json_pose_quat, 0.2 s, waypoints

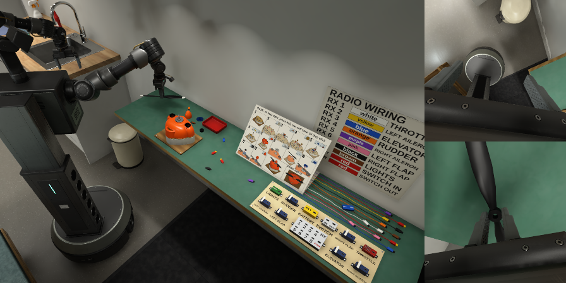R 400 -588 99, -1 0 -100, -98 19 1, 23. L 484 -41 289, 0 0 -100, 0 -100 0, 110. Base. Camera -1130 -759 1113, 72 -8 -69, -10 -99 0
{"right": {"position": [0.400, -0.588, 0.099], "rotation": [0.005, 0.635, -0.772, -0.004], "gripper": 0.023}, "left": {"position": [0.484, -0.041, 0.289], "rotation": [0.001, -1.000, 0.000, 0.000], "gripper": 0.110}, "base": [0.000, 0.000, 0.000]}

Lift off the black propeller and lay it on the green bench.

{"right": {"position": [0.424, -0.579, 0.050], "rotation": [0.002, 0.681, -0.732, -0.001], "gripper": 0.021}, "left": {"rotation": [0.000, -1.000, 0.000, 0.000]}}
